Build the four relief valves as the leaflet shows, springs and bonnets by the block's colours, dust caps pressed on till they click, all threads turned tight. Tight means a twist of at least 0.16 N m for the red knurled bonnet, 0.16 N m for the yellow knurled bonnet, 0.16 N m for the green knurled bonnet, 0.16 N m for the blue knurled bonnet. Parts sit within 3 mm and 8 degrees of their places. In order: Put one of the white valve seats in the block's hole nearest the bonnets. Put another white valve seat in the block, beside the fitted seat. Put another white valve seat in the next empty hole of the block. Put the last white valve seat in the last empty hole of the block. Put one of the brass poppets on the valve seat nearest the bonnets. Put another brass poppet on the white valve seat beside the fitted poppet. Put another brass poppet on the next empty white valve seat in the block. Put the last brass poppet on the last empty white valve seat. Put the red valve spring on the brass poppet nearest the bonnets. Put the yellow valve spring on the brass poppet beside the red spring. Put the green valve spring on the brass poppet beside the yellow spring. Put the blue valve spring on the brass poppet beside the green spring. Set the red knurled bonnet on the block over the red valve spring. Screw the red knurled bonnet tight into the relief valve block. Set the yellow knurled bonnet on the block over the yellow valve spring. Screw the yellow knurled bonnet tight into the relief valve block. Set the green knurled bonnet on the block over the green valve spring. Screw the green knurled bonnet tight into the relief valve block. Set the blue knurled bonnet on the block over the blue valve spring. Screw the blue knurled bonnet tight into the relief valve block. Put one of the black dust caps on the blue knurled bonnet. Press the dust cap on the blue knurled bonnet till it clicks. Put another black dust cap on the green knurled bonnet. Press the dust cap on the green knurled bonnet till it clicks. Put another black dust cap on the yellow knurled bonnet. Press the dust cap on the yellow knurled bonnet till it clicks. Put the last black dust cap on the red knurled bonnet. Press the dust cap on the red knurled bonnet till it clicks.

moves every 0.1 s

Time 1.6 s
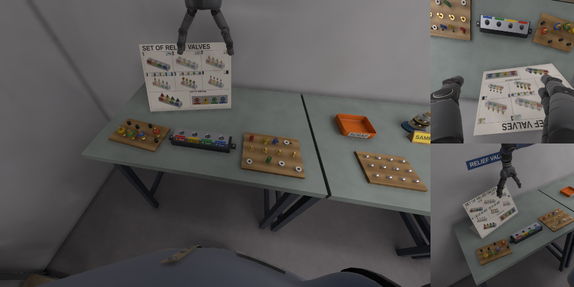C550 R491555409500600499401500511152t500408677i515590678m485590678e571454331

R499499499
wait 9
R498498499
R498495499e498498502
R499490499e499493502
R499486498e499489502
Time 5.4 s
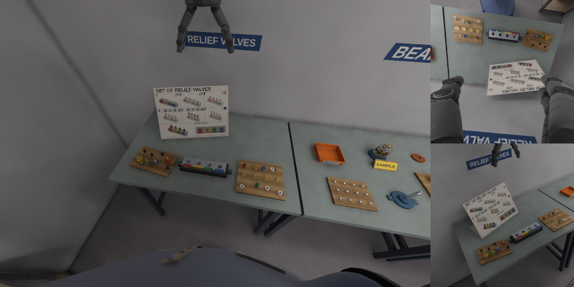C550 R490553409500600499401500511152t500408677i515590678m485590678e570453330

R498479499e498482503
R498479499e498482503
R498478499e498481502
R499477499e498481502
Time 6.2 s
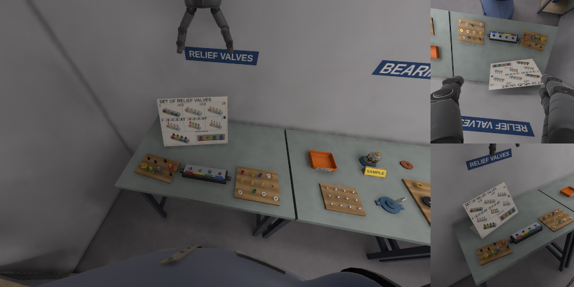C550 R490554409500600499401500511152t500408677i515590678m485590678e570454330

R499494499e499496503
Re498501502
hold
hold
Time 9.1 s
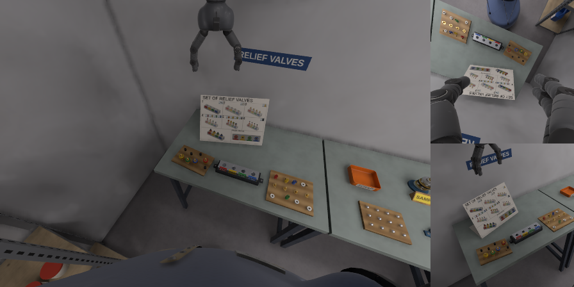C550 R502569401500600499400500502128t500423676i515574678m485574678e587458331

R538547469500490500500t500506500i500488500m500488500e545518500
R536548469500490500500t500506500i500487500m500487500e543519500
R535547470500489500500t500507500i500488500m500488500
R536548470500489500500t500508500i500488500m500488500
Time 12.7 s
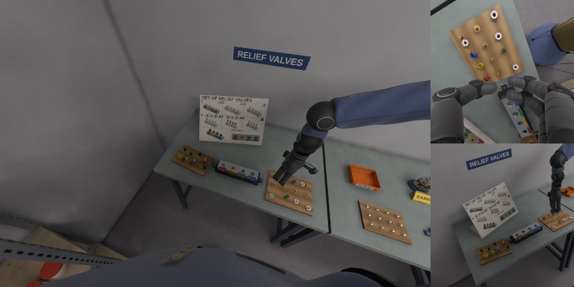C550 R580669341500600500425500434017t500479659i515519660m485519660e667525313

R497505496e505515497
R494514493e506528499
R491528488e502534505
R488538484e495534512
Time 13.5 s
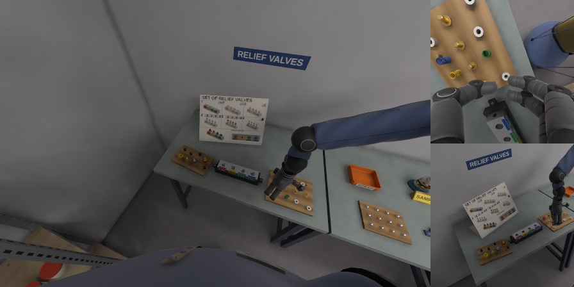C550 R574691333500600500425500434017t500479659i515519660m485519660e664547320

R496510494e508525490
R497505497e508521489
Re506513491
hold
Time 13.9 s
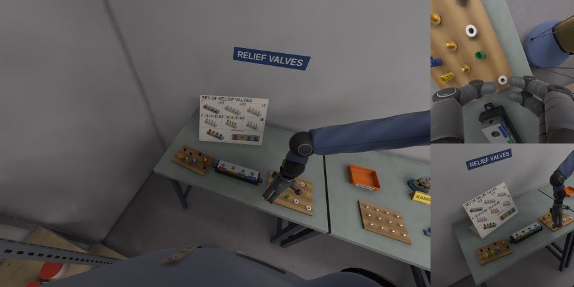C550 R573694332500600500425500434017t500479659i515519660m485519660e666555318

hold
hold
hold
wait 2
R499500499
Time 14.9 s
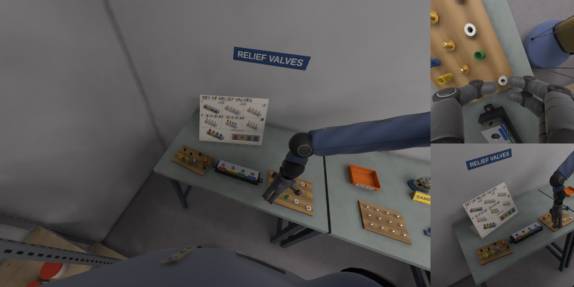C550 R573696331500600500425500434017t500479659i515519660m485519660e666556318

R499504499
R499504499
R499504499
R499504499
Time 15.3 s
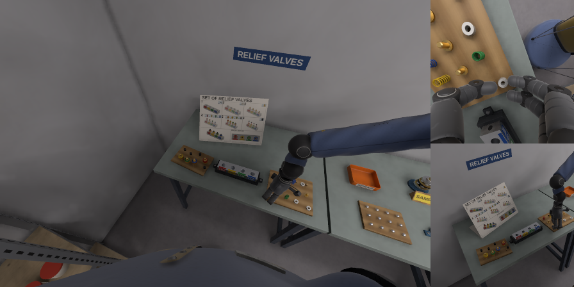C550 R573698331500600500425500434017t500479659i515519660m485519660e666558318

R499504499
R499504499
R499504499
R499504499
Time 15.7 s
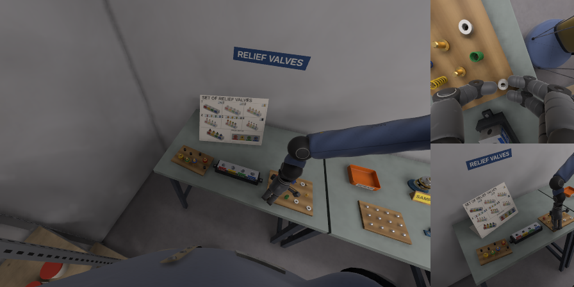C550 R573701331500600500425500434017t500479659i515519660m485519660e666560318

R499503500
R499503500
R499504499
R499504499
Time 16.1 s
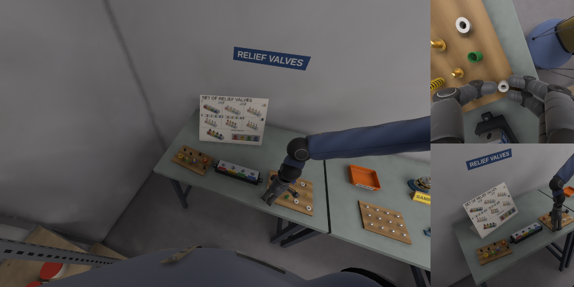C550 R573703331500600500425500434017t500479659i515519660m485519660e665561318

R499504499
R498503499
R499498499
R499498499
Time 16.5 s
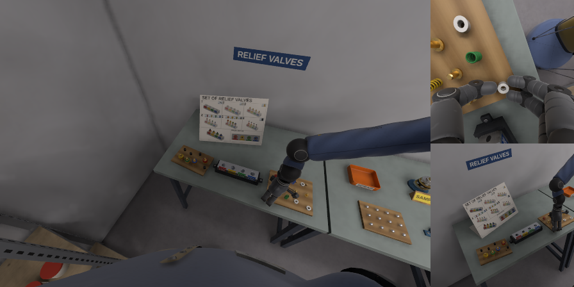C550 R573704332500600500425500434017t500479658i515519660m485519660e665562318

hold
hold
hold
hold
R497496500i500501500
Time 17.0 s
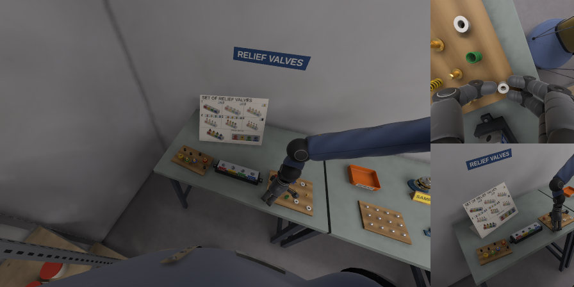C550 R573704331500600500425500434017t500479659i515519660m485519660e665562318

R496494500
R497495500
hold
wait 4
R500498499
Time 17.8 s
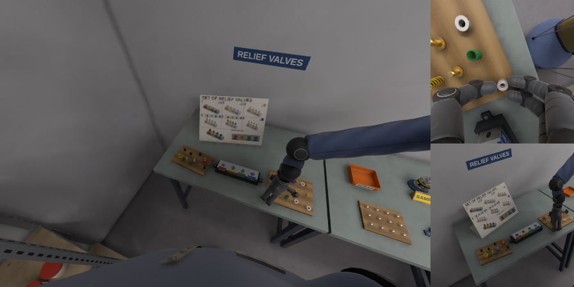C550 R572702332500600500425500434017t500479659i515519660m485519660e665561319

hold
hold
hold
Rt500505500i500495500m500495500
hold
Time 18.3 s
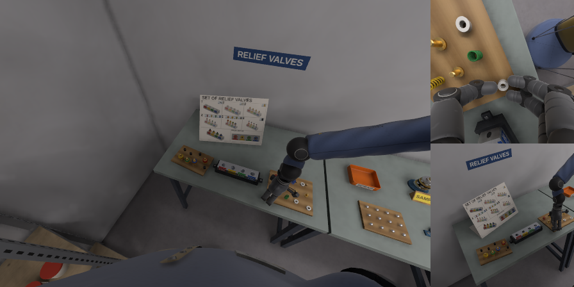C550 R573702332500600500425500434013t500482659i515517660m485517660e665561318

Rt500505500i500495500m500495500
R499499499t500504500i500495500m500495500
Rt500498500i500499500m500495500
Ri500500499m500494499
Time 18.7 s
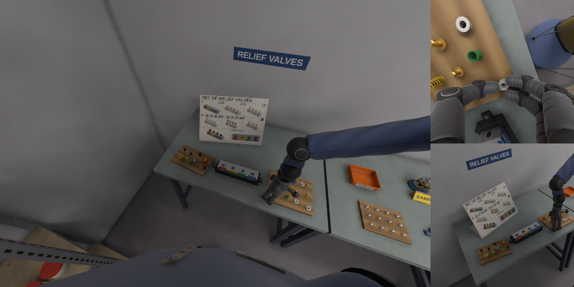C550 R573702332500600500425500434008t500483659i515515661m485512661e665561318

Rm500494499
Rt500502499i500498499m500500499
Rm500501499
hold
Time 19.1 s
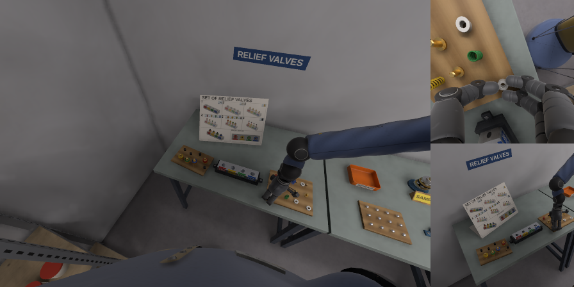C550 R573702332500600500425500434008t500483658i515515660m485510660e665561318

R498495500i500497499
R497487501m500499500
R488480506
R475478515500498500500
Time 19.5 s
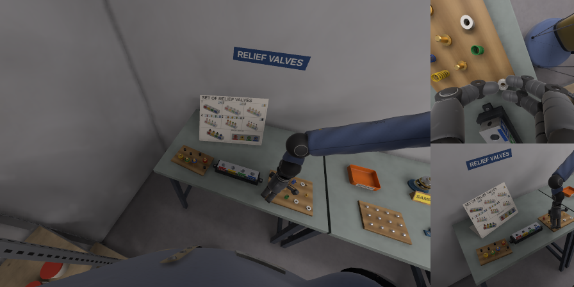C550 R569697334499600500425500433007t500483659i515515661m485510660e664559320

R461481525500496499500e468489537
R452487532500494499500e458492544
R448493535500493499500e454496544
R448495534500492500500e455499538
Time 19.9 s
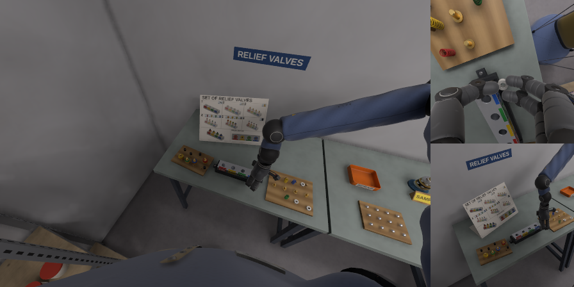C550 R550692347501600500432500427007t500483659i515515661m485510660e647555337

R449495533500492500500e455497535
R448494534500492500500
R449495533500492500500
R451495532501492501500
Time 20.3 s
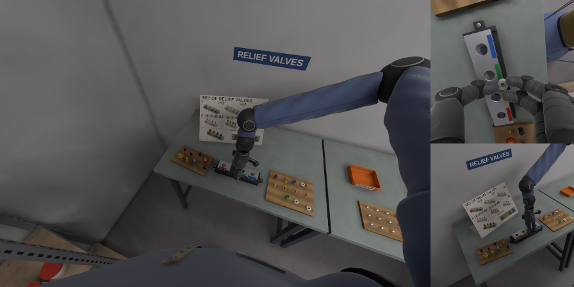C550 R529691362501600499441500419007t500483659i515515661m485510660e626555352

R456495529501494501500e463499519
R464496524501496500500e466499516
R472496518501497500500e475500511
R480498512501498500500e484500507
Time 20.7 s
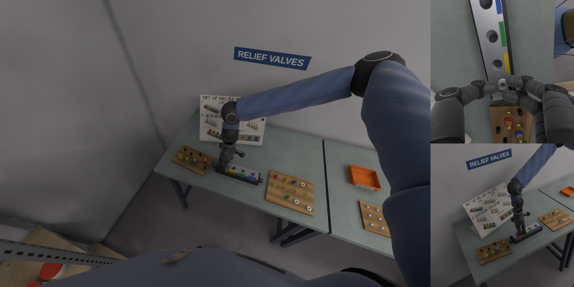C550 R515690372500600500446500416007t500483659i515515661m485510660e611554359

R487498507e491500504
R493499503
R496498502
hold
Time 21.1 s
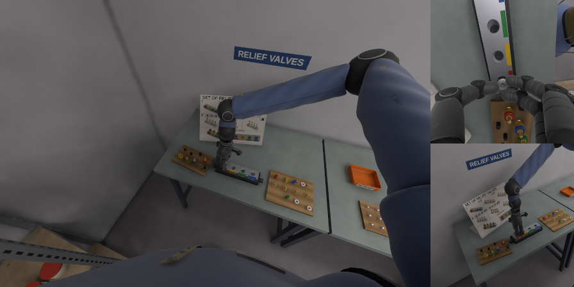C550 R512689374500600500447500415007t500483659i515515661m485510660e607553360

hold
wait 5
R499500499
R498502499
R498504500
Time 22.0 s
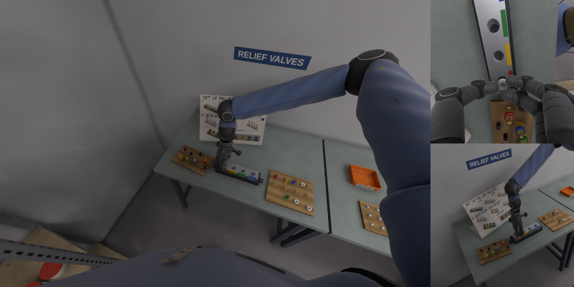C550 R512690374500600500447500415007t500483659i515515661m485510660e607554361

R498504500
R498504500
R498504499
R499504499
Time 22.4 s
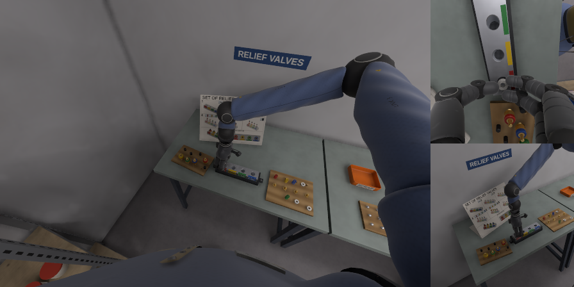C550 R512692374500600500447500415007t500483659i515515661m485510660e606556361

R499503499
R499503499
R499504499
R499504500
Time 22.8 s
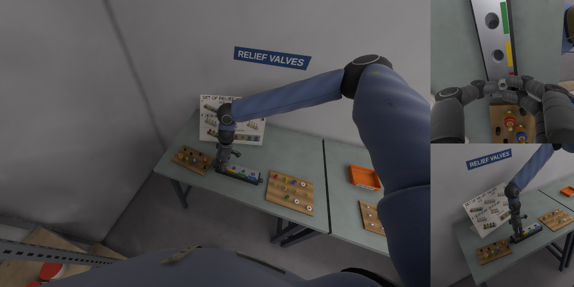C550 R512694374500600500447500415007t500482659i515515660m485510660e606557361

R499504499m500501500
R499497499
hold
hold
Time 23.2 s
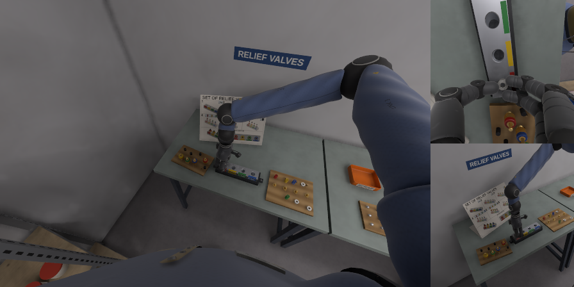C550 R512694374500600500447500415008t500482659i515515660m485511660e606557361

hold
hold
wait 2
R499501499499500500500
R499502499
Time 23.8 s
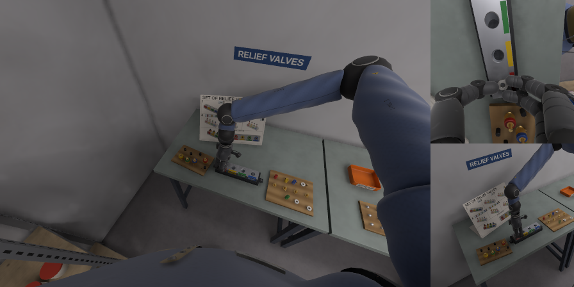C550 R512695374500600500447500415008t500482659i515515660m485511660e606558361

R499502500
R499501499
R499499499
hold
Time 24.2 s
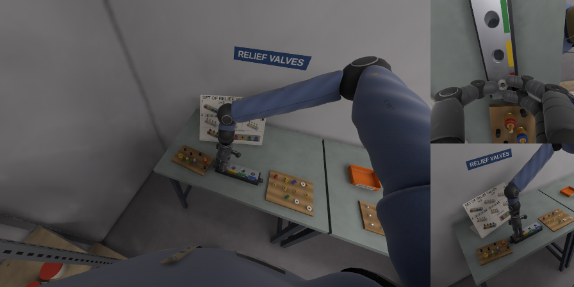C550 R512695374500600499447500415008t500482659i515515660m485511660e606558361

hold
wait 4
Rt500501499i500499499
Rt500499500i500501500
Rt500498500i500502500m500502500
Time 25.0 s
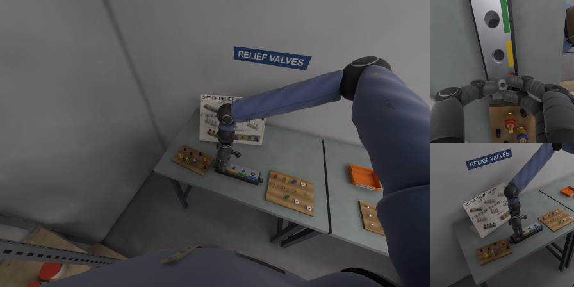C550 R512695374500600499447500415008t500482659i515515660m485511660e606558361

Rt500497500i500503500m500504500
Rt500496500i500504500m500505500
Ri500504500
Rm500502500
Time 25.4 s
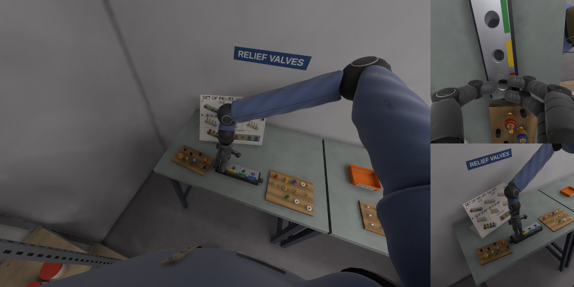C550 R512695374500600499447500415017t500478658i515519660m485516660e606558361

hold
R501495497t500501500
R506491495
R518490489i500499500m500503500
R532493480
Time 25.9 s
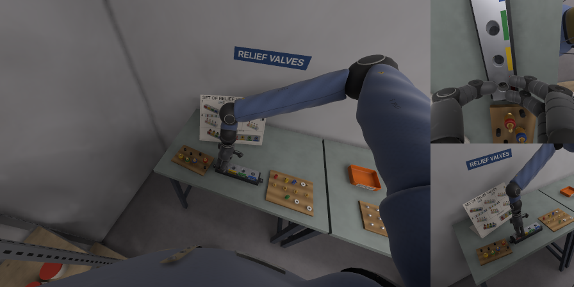C550 R516692372500600500447500415017t500479658i515520660m485516660e611556359

R544497474e546497479
R550499471e550496475
R553500469e551497471
R553502467e554500467
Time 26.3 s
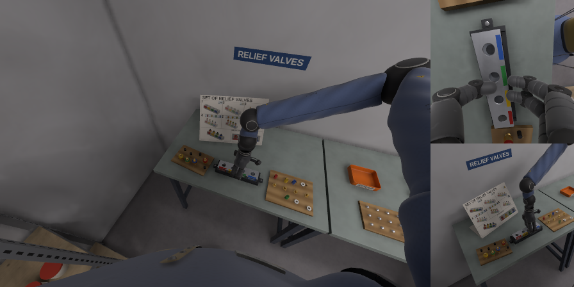C550 R536692360500600500447500415017t500479658i515519660m485519660e631555349

R552500468e552498464
R553502468e551498461
R553501469e551497457
R553501468e552499452
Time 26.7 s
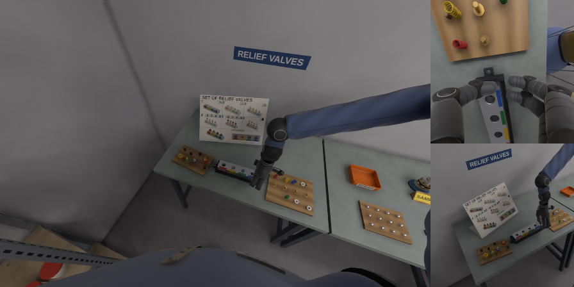C550 R559693347500600500447500415017t500479658i515519660m485519660e652554333

R553499468e551497448
R554501468e549499443
R554501468e547500438
R553501468e545500434
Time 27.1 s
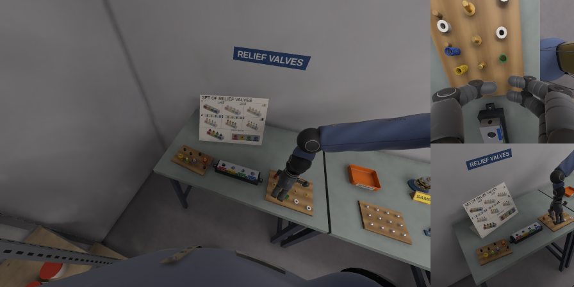C550 R582694334500600500447499415017t500479658i515519660m485519660e673553309

R551501469e539499433
R549500471e535498433
R543501474e529506434
R536501477e525515435
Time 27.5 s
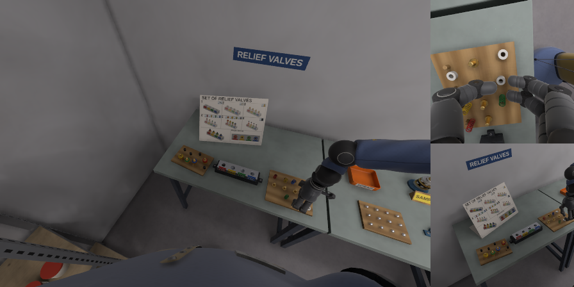C550 R603695322499600500447499415017t500479658i515519660m485519660e687554281

R528499483e517514447
R520499488e510510462
R512499493
R506500496
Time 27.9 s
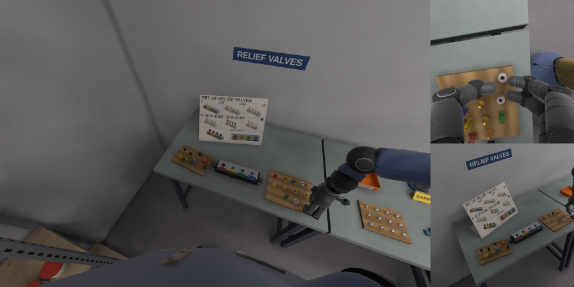C550 R613695317499600499447499415017t500479658i515519660m485519660e692558265

R502499498
hold
hold
hold
hold
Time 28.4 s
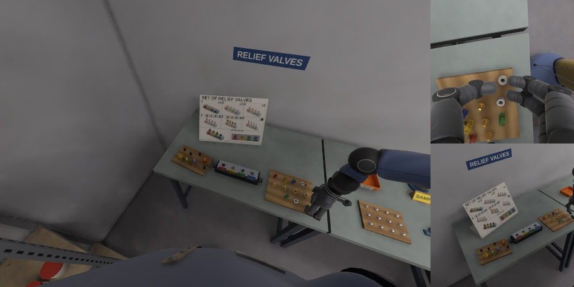C550 R614695316500600499447499415017t500479658i515519660m485519660e693558263

R498503500
R498508500501499500500
R498512500
R499513499
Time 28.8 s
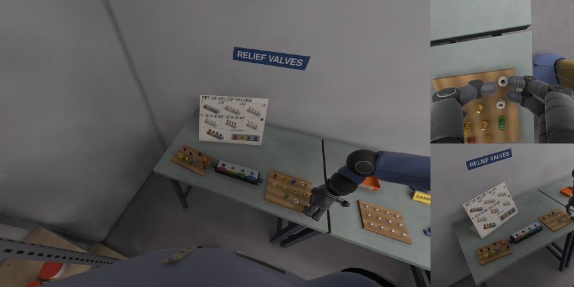C550 R614699317500600500447500415017t500479658i515519660m485519660e693559264

R499510499
R499506499
hold
hold
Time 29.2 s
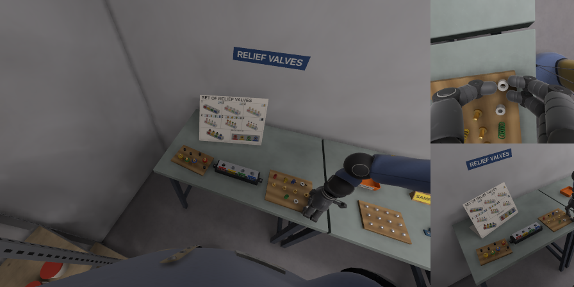C550 R614702316500600500447500415017t500479658i515519660m485519660e692561265

hold
hold
Rt500505500i500496500m500496500
Ri500495500m500495500
Rt500505500i500495500
